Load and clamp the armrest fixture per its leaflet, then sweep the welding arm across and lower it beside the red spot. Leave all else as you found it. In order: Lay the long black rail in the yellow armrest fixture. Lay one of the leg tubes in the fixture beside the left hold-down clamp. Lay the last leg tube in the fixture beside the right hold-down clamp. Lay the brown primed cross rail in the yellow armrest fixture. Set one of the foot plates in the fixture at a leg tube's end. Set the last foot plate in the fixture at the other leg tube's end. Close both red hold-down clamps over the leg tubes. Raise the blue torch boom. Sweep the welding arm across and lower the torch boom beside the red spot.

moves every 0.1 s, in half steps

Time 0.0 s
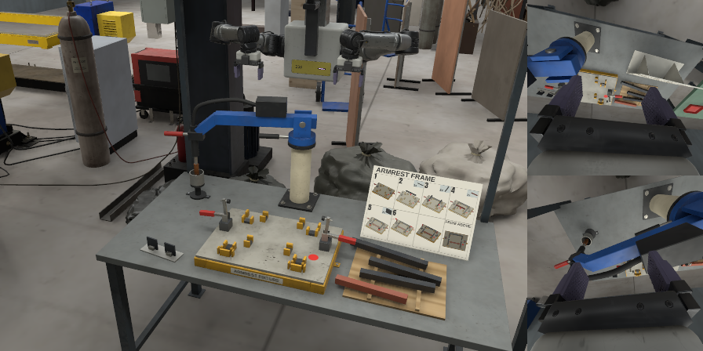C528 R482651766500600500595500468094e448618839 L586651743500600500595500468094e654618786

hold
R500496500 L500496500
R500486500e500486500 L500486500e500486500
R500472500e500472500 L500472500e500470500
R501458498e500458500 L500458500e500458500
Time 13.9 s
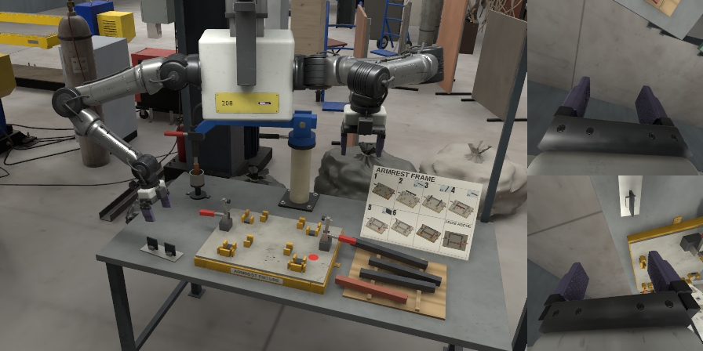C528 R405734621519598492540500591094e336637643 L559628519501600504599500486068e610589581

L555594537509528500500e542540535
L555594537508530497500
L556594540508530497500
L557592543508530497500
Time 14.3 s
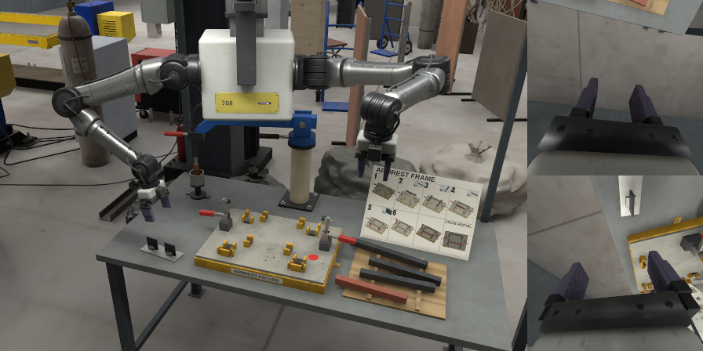C528 R405734621519598492540500591094e336637643 L569645526503600508595500468051e618598588

L557590547509530496500
L554588548507530495500
L553588550507530495500e528528541
L557588552507530495500e525524540
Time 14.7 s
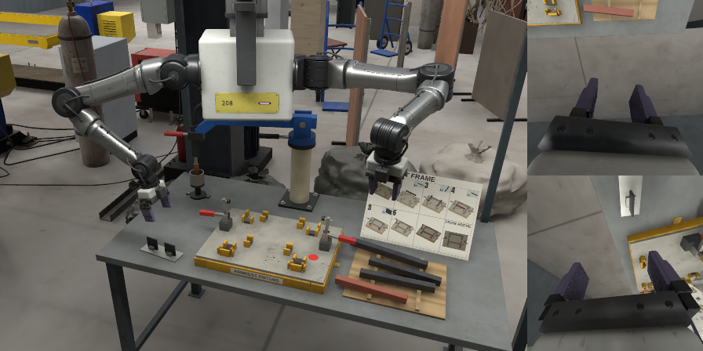C528 R405734621519598492540500591094e336637643 L582666537509599513584500446051e624606596

L556586553507532495500
L555586555507532495500
L556584558505534494500
L555582560505534494500
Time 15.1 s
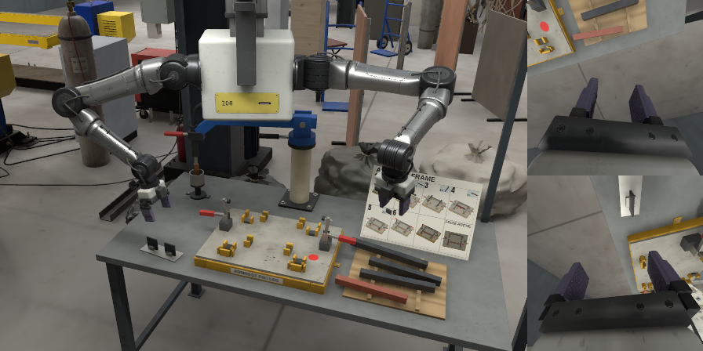C528 R405734621519598492540500591094e336637643 L593684548516598515569500428051e629611605

L554580561506534492500
L554580561506534492500
L553580563505534491500
L552580565505536491500
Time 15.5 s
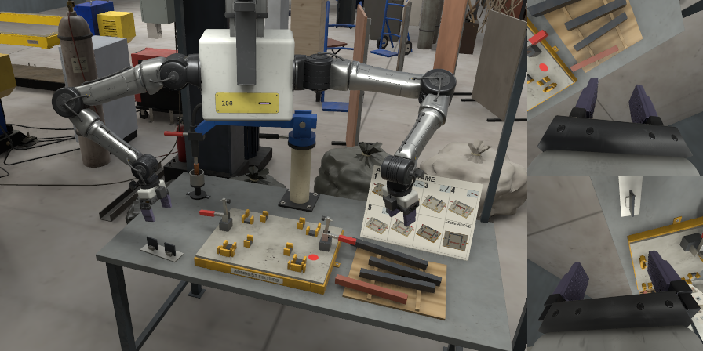C528 R405734621519598492540500591094e336637643 L605701561525596514549500413051e632616613

L549578566503536490500
L548574568503536490500
L546572569503536490500
L544570568503538490500
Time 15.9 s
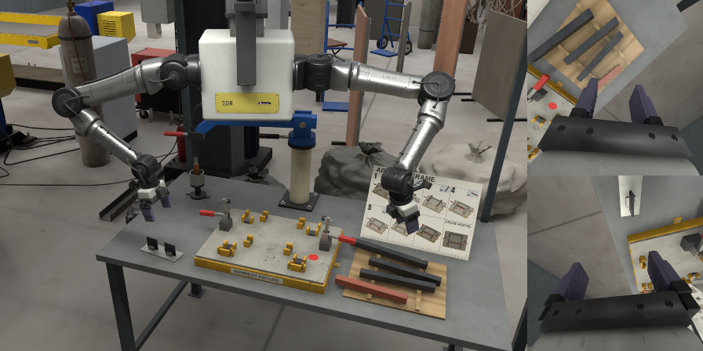C528 R405734621519598492540500591094e336637643 L614715573533594510528500404051e634620621

L539568568501538489500e504522531
L536566570501538489500e504522531
L532562573501536489500e502520526
L529560571498536490500e501518523
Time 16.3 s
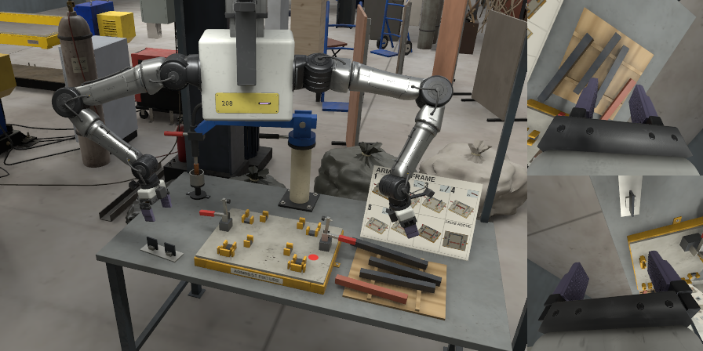C528 R405734621519598492540500591094e336637643 L622731589543590500498500400051e635624627

L524558571498536490500e501520521
L521554574498538490500
L515550575497538489500
L510550577497538489500
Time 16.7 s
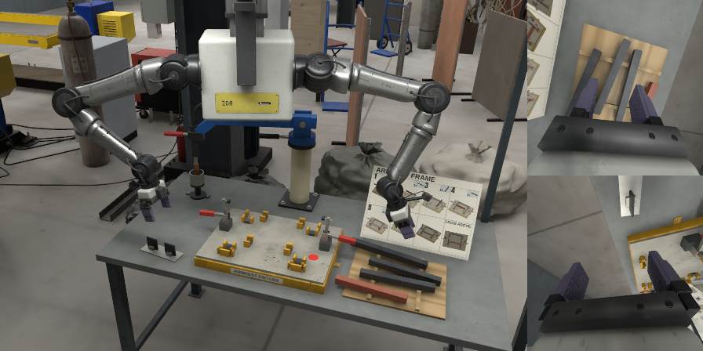C528 R405734621519598492540500591094e336637643 L627742604547587486472500404051e635628630

L507556578496536491500
L504562572496534491500e487554500
L503570555497526494500e481566502
L500574536497516496500e477570497
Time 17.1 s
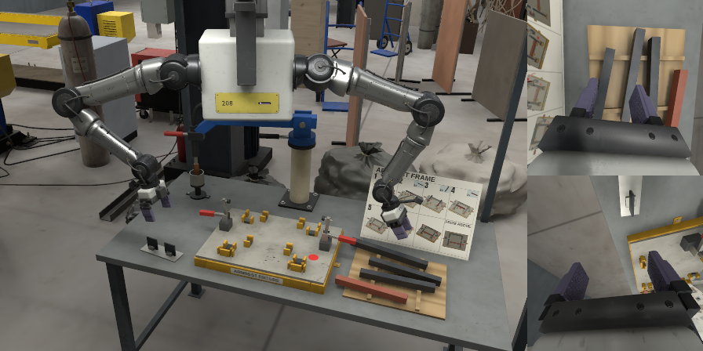C528 R405734621519598492540500591094e336637643 L628755619548583473450500413051e632639630

L499560515
L498540504500502500500
L503518499
L503506499
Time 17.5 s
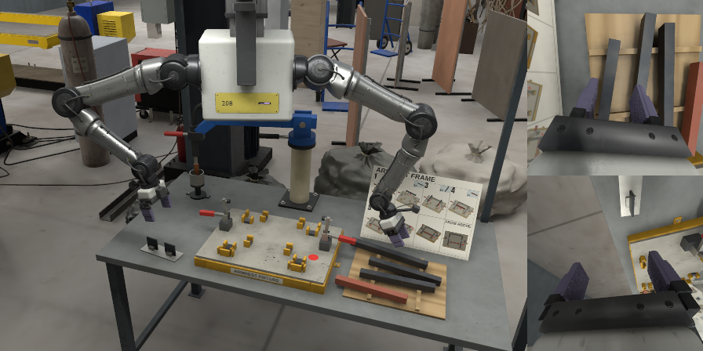C528 R405734621519598492540500591094e336637643 L628765621547583470447500415051e629648629

hold
hold
L496506503503500504500
L492512507505500507500
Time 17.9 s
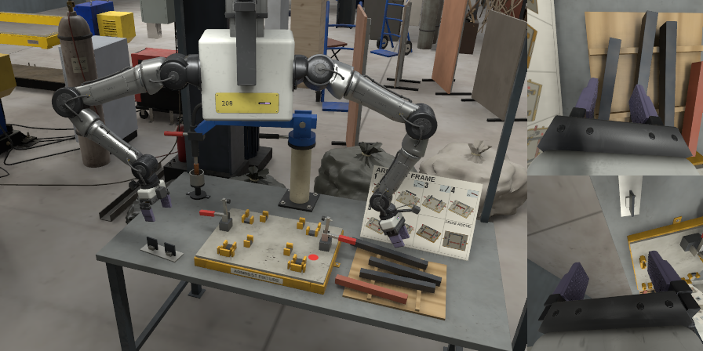C528 R405734621519598492540500591094e336637643 L628765621547584471448500415051e629648628

L484524514509500514500
L477532522512500520500
L471542526516500526500
L470546527519500528500
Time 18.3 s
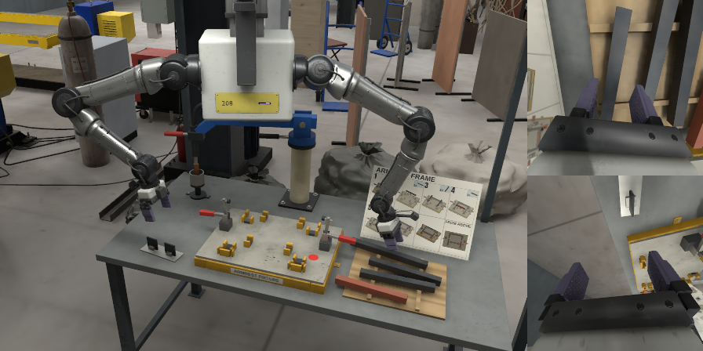C528 R405734621519598492540500591094e336637643 L624771625535591478448500415051e628650628

L475548523517500524500
L483548516511500517500
L491542509504500509500
L495532504503500504500
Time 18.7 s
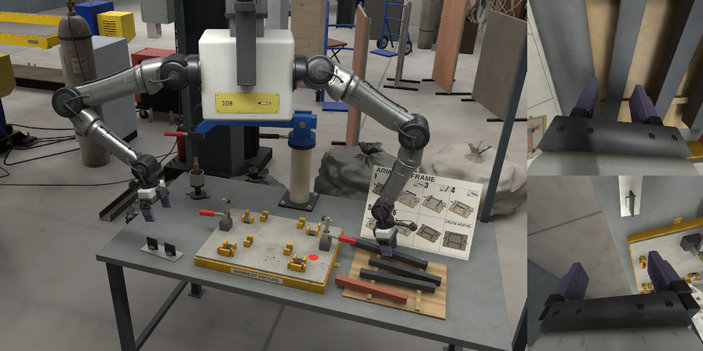C528 R405734621519598492540500591094e336637643 L620782629523596486447500415051e624656627

L499516502
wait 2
L500500500500500500460
L500500500500500500460
L500500500500500500460
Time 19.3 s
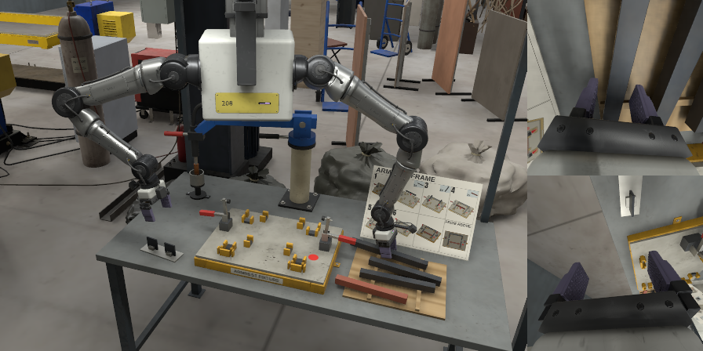C528 R405734621519598492540500591094e336637643 L620783629522597487447501415051e623658627

hold
L500500500500500500460
L500500500500500500460
hold
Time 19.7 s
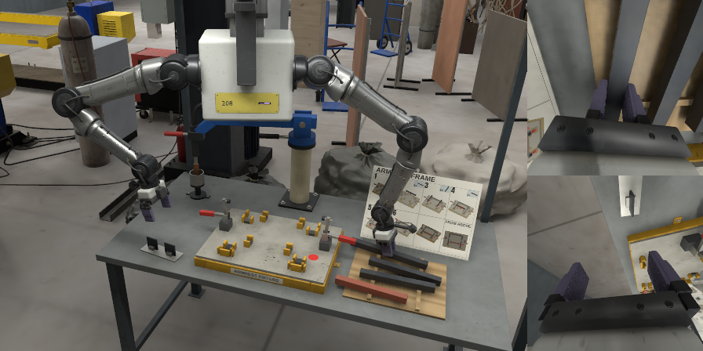C528 R405734621519598492540500591094e336637643 L620783629522597487447501415025e623658627

hold
hold
hold
L500488500
L500472500
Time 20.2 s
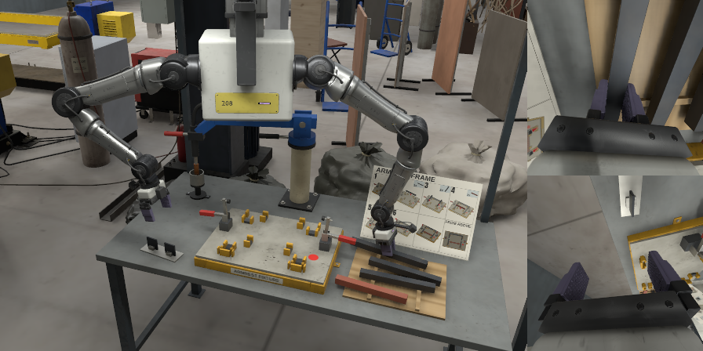C528 R405734621519598492540500591094e336637643 L619782629522597487447501415025e623658627

L500450500
L495432502
L476420512500498500500
L452420523500496500500
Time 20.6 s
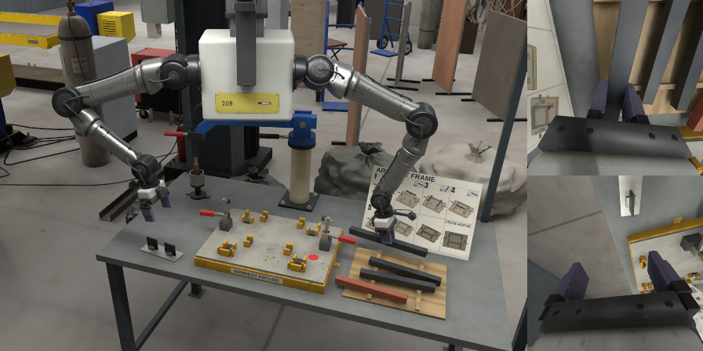C528 R405734621519598492540500591094e336637643 L616768630523596487448501414025e629647629

L426438534499496502500e512474508
L407460540499494502500
L398482544499494502500
L397494548500494500500
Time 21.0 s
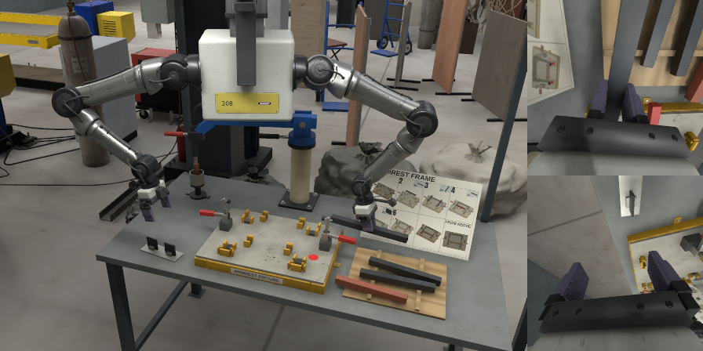C528 R405734621519598492540500591094e336637643 L598761639523596487452500412025e630646630

L397498548500494500500
L396498545502494501500
L395498547501494503500e456572493
L397500548499492502500
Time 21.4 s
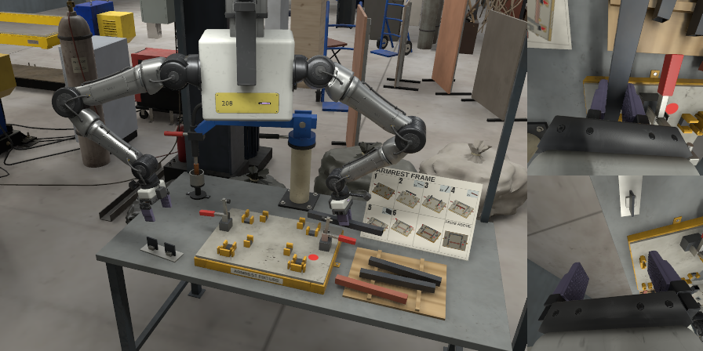C528 R405734621519598492540500591094e336637643 L576760649523596488456500410025e623660629

L397500548500492500500
L397498546502494501500
L396498545502494501500
L396498545499494502500
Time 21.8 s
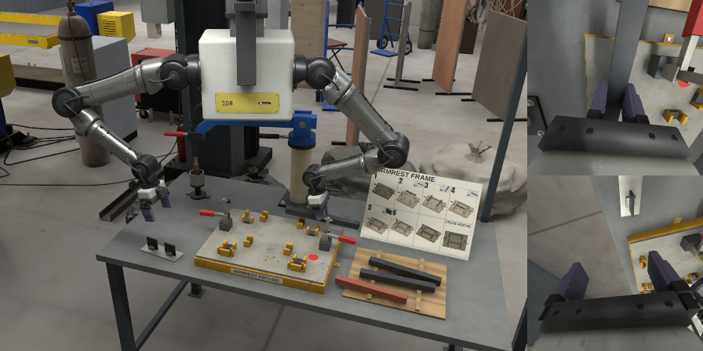C528 R405734621519598492540500591094e336637643 L555761658524596490461500408025e611675631

L396498550499494502500e424572521
L398498549500494500500
L400500545502494501500
L404500543502494501500
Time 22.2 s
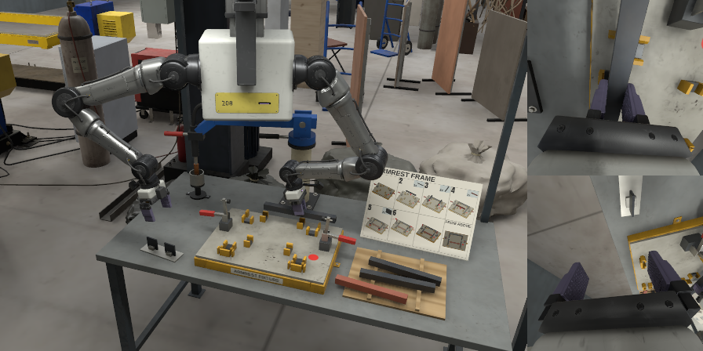C528 R405734621519598492540500591094e336637643 L534761668524597491465500406025e595690637

L415504539500494500500
L426506534499494502500
L448512523
L471514512e469514504
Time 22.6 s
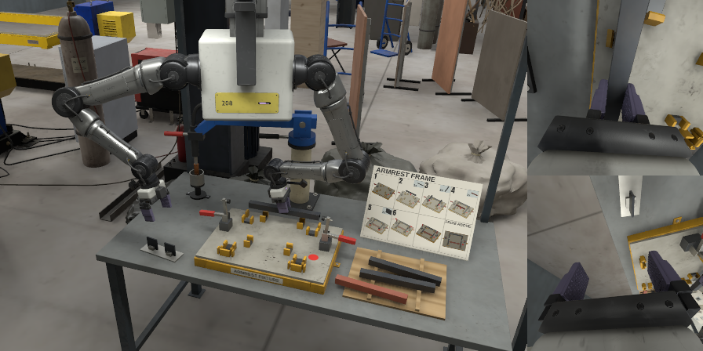C528 R405734621519598492540500591094e336637643 L520763674524597491468499405025e581697644

L491510504
hold
hold
hold
L501504498501500498500
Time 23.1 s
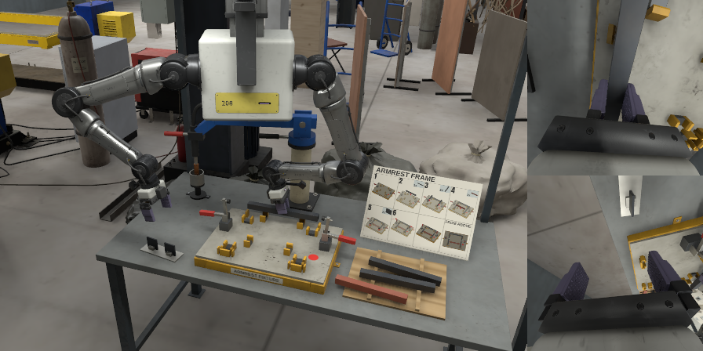C528 R405734621519598492540500591094e336637643 L520764674524597491468499405025e579698643

L501510498
L500516500
L501516503
L501516503501498498500
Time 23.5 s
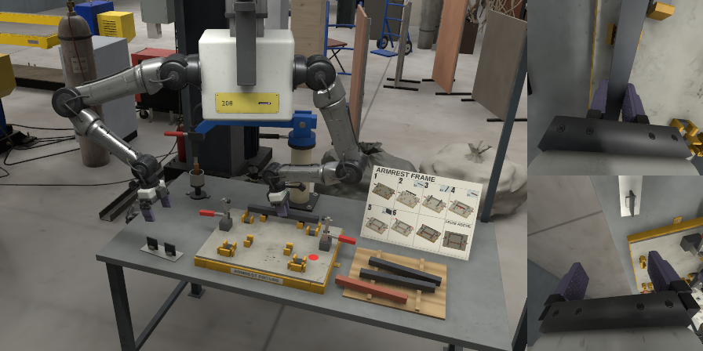C528 R405734621519598492540500591094e336637643 L520767674525597492468500405025e579698644

L500514500
L500514500500500500500
L500512500
L500514500
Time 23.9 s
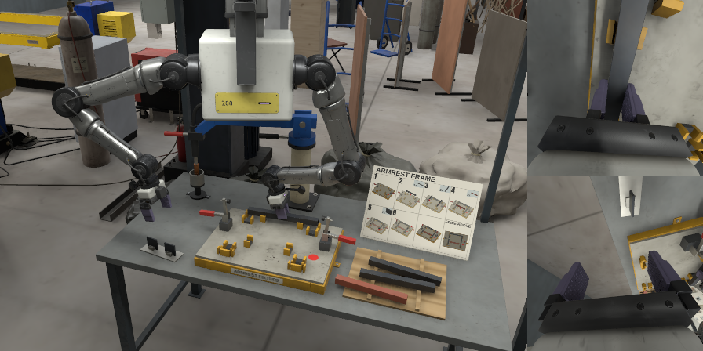C528 R405734621519598492540500591094e336637643 L520771674525596492468500405025e577699644

L501510498
hold
L500500500
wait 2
L500498500
hold
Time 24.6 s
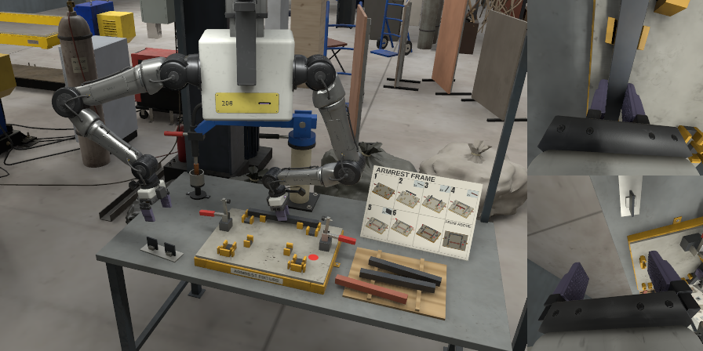C528 R405734621519598492540500591094e336637643 L520772674525597492468500405025e577699644

hold
hold
L500500500500500500516
hold
L502500501
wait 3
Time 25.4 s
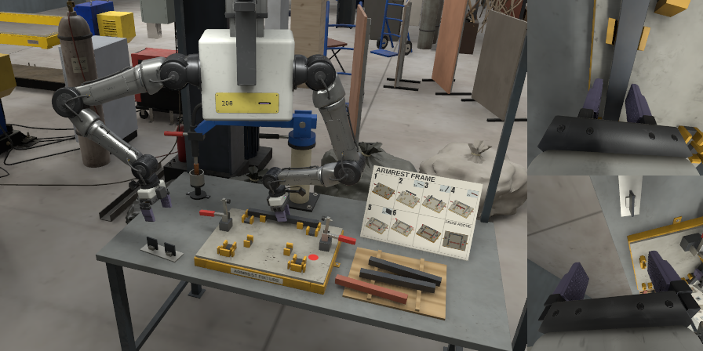C528 R405734621519598492540500591094e336637643 L520772674525597492468500405038e577699644

hold
hold
L500496500
L500484500
L500470496
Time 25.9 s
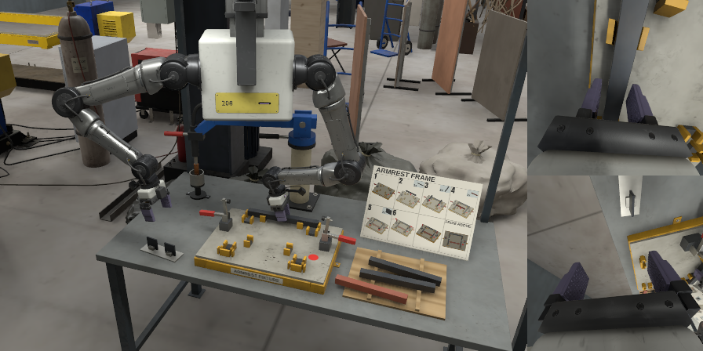C528 R405734621519598492540500591094e336637643 L520771674525597492468500405041e578699644

L505452487499500497500
L513446466499500497510
L523456433497500496500
L533474405498500495500e539478441
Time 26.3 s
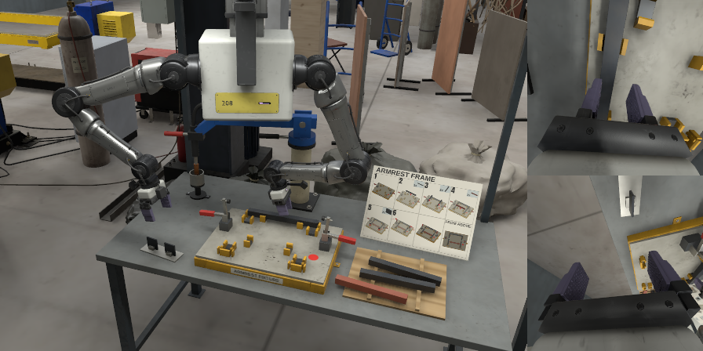C528 R405734621519598492540500591094e336637643 L522762670526596492468501405041e583696640

L537488389498500495500e538474434
L539496390498500495500e537472436
L539498390498500495500
L538498391498500495500
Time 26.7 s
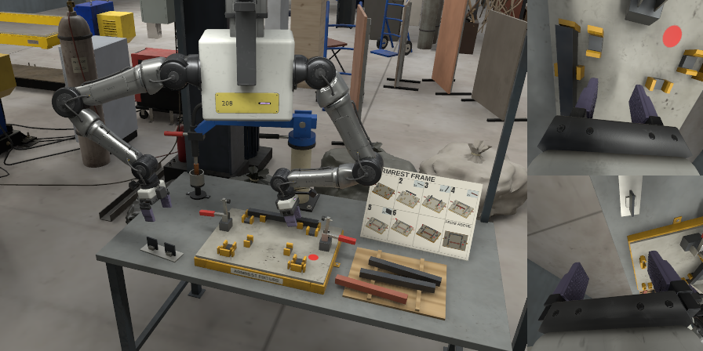C528 R405734621519598492540500591094e336637643 L530760645530595491468501405051e591690627

L537500389497500494500
L540500392497500494500
L542500393498500495500
L548498394498500495500e527460451
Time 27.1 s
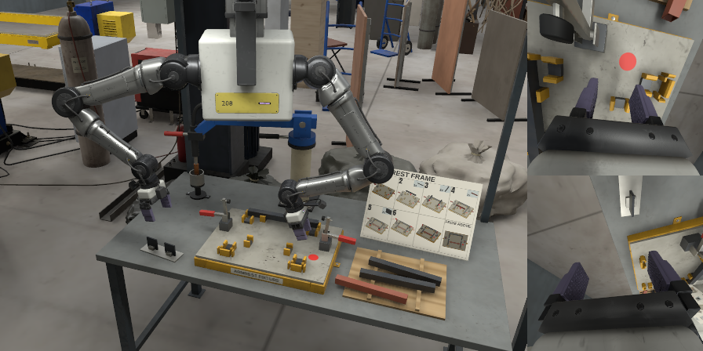C528 R405734621519598492540500591094e336637643 L537760625533594489468500405051e597684618

L557498399497500494500
L566498406497502494500
L579500417497502492500
L589500427497500492500
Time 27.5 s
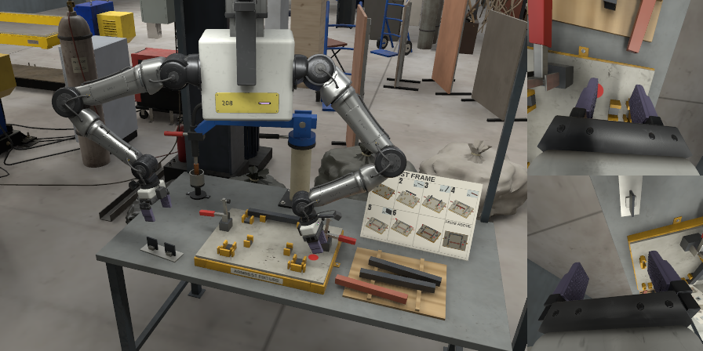C528 R405734621519598492540500591094e336637643 L550759605537592487467500405051e604675611

L597498438497500492500
L603498452497500492500
L609498464497500492500
L612498475497500492500e545450514
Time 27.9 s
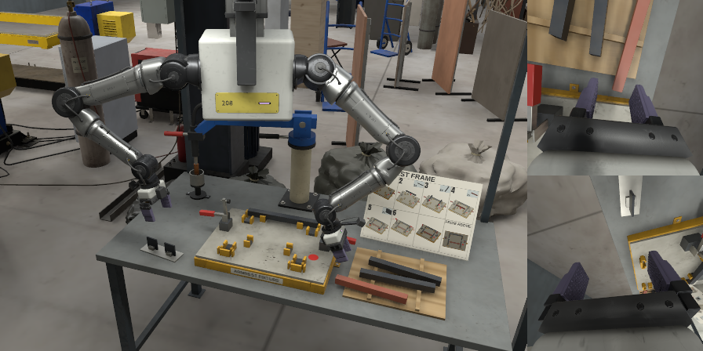C528 R405734621519598492540500591094e336637643 L573759592543589486468501405051e613665612

L614498480497500492500e542450515
L614498484497500494500e539454520
L615498487497500494500e535456523
L615498487497502492500
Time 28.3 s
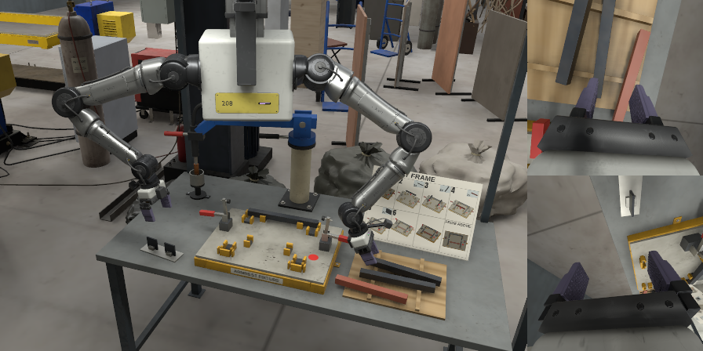C528 R405734621519598492540500591094e336637643 L596759588548586484468500405051e622655615

L610500487497502492500
L603504488497500492500
L592510491497500494500
L574516491498500495500
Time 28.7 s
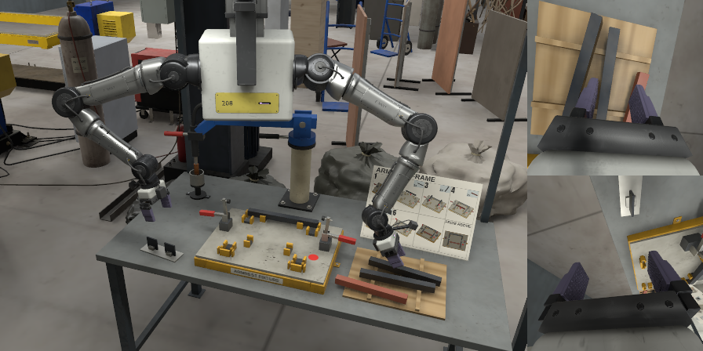C528 R405734621519598492540500591094e336637643 L618760586552583482467500406051e625650619

L543522495
L517522498
L503514499
hold
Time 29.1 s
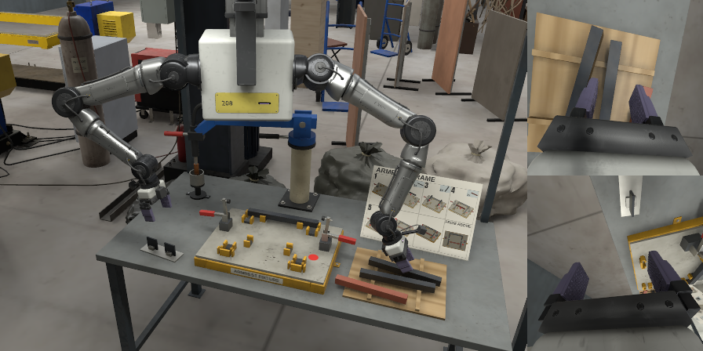C528 R405734621519598492540500591094e336637643 L624764585553583482467501406051e624652619

hold
hold
L496506503501500503500
L494512503503500508500
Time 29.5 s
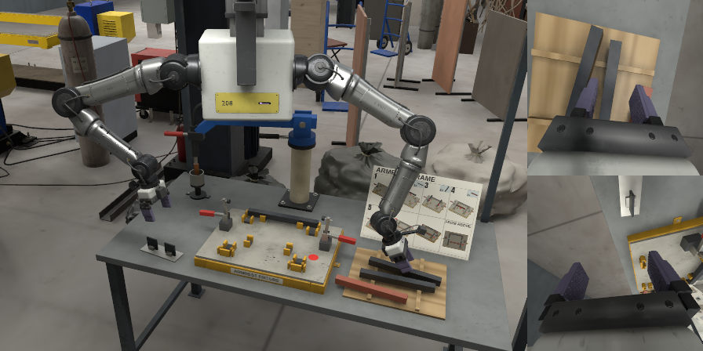C528 R405734621519598492540500591094e336637643 L624764585553583482467501406051e624652619

L487524507505500516500
L481536510508500524500
L477546515509500530500
L474550516510500532500
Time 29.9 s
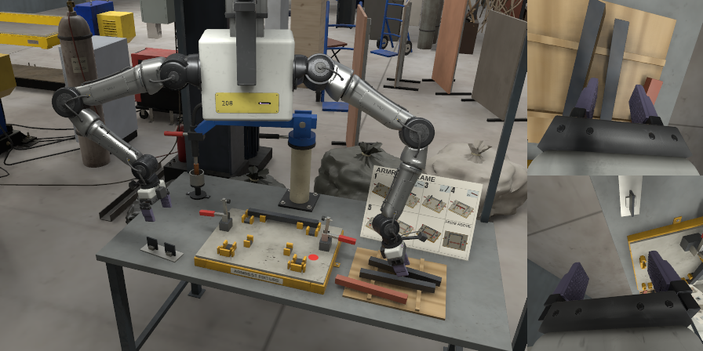C528 R405734621519598492540500591094e336637643 L620771587539591487467500406051e623654618

L478550511509500527500
L485548508506500519500
L491540504503500511500
L495530502502500505500
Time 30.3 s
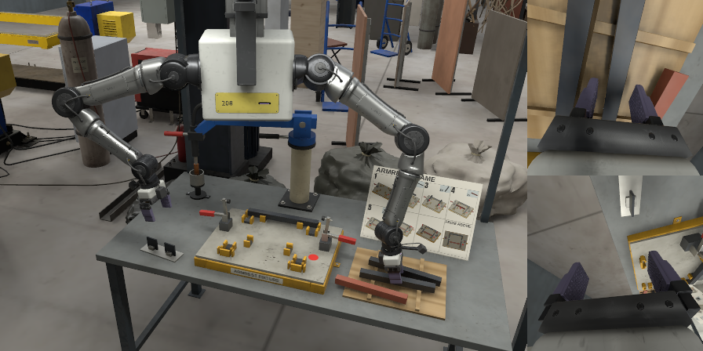C528 R405734621519598492540500591094e336637643 L617781589525596491467500406051e619659616

L499516502
Le495504493
hold
L501500498500500500460
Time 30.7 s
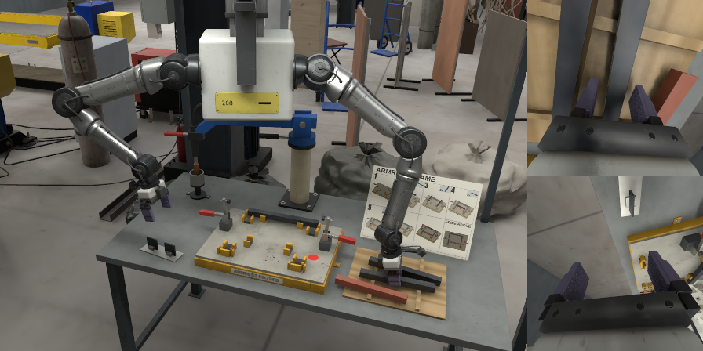C528 R405734621519598492540500591094e336637643 L617783589525596491467500406051e618661615

L501500498500500500460
L500500500500500500460
hold
L500500500500500500460
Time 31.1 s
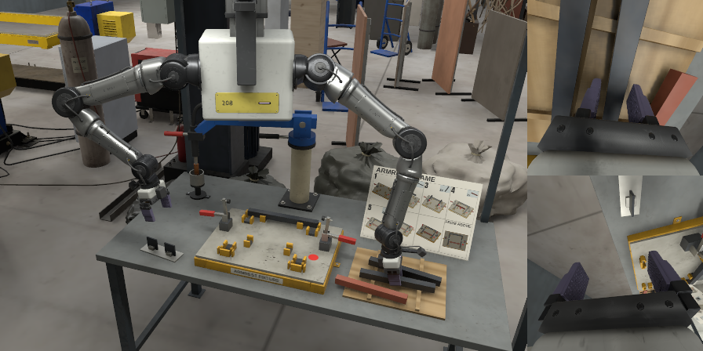C528 R405734621519598492540500591094e336637643 L617783589525597491467500406038e618661615

L500500500500500500462
hold
hold
hold
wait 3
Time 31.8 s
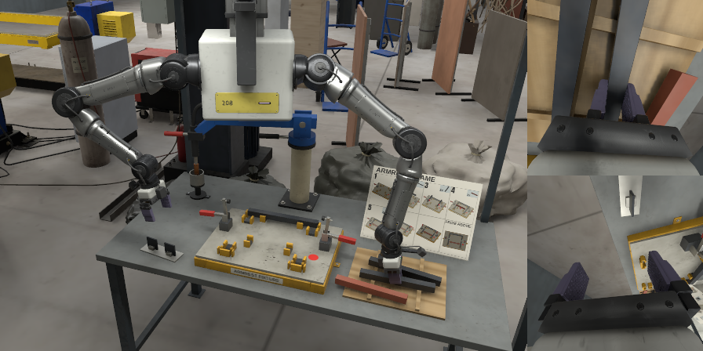C528 R405734621519598492540500591094e336637643 L617783589525597491467500406025e618661615

L500488500
L500472500
L504450497
L502430496
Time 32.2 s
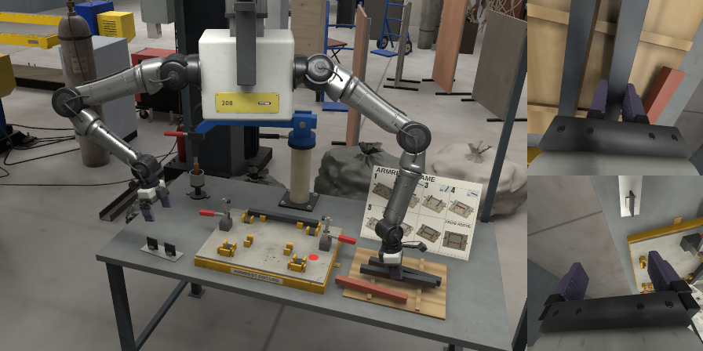C528 R405734621519598492540500591094e336637643 L617776589525596491467500406025e621656616

L501410498
L500398500
L501390503
L496388503
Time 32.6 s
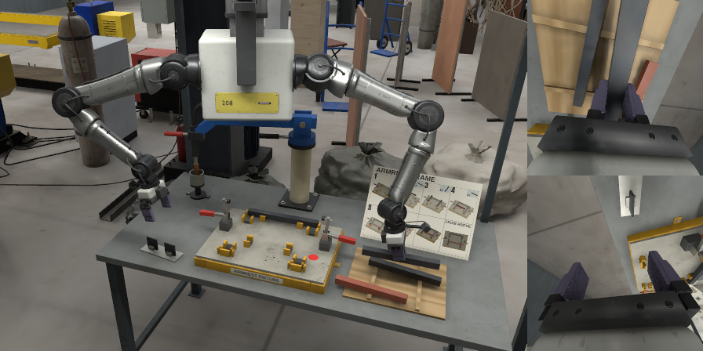C528 R405734621519598492540500591094e336637643 L617758589525596491467500406025e630641622

L483392507500494500500
L467398512500488500500
L442416524500482500500
L424436535500476500500
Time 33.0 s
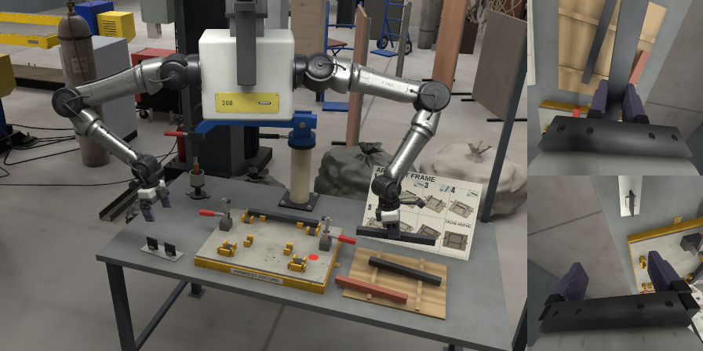C528 R405734621519598492540500591094e336637643 L610737592526596493474500403025e635628630

L407462540500470500500
L399482543500468500500
L396494545502468501500e484544465
L396498545501468503500e476552459
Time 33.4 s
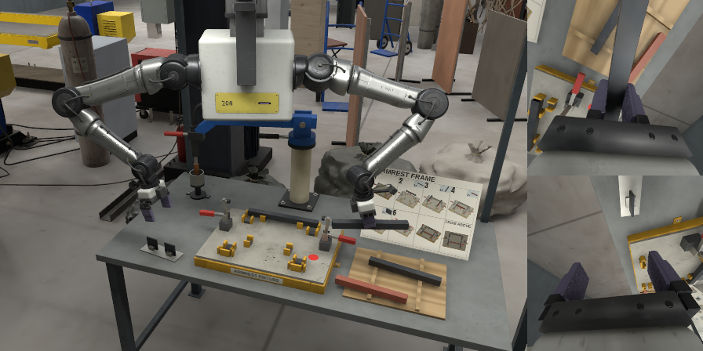C528 R405734621519598492540500591094e336637643 L590732601527596499497500400025e633633627

L397500543499468502500
L395500547500468500500
L393500546500468500500
L394498544500466500500
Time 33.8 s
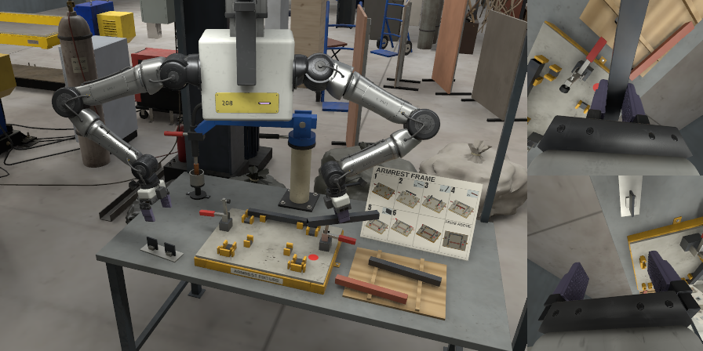C528 R405734621519598492540500591094e336637643 L569732611526596505520499402025e627647619

L396498545502466501500
L396500545502468501500
L396500545500468500500e431588476
L393498546500466500500e425588484
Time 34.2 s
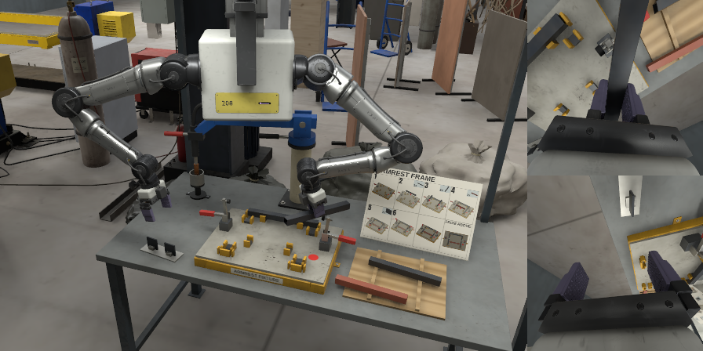C528 R405734621519598492540500591094e336637643 L544732621524596512546499411025e614665614

L393498546499466502500e420586495
L395498547502468501500e415584503
L396498545502468501500e411580511
L396498545500468500500e407574519
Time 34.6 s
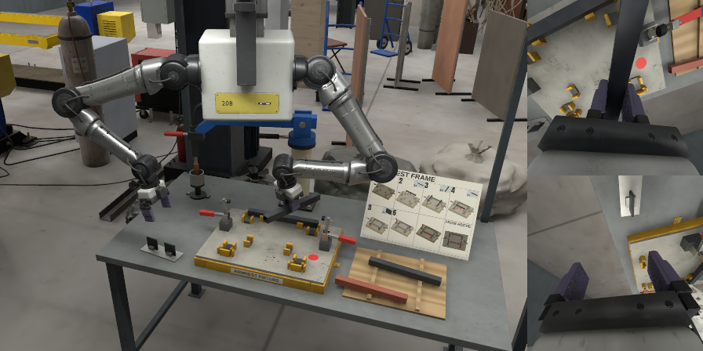C528 R405734621519598492540500591094e336637643 L522732631520596518565500424025e597682614

L394498544499468502500e405568527
L394498544500468500500e404564534
L394498544500468500500e401556539
L396500545500468500500e404548543
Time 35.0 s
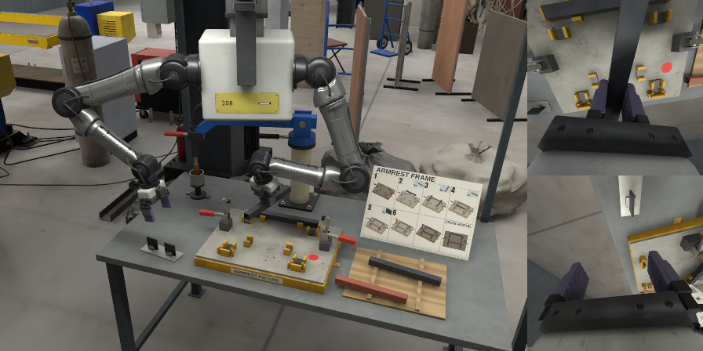C528 R405734621519598492540500591094e336637643 L500732640516596521581500442025e577696621

L398504544499468502500e407540544
L405512541500470500500e414532545
L414528536502474501500e428522544
L426544529501478503500e442514538
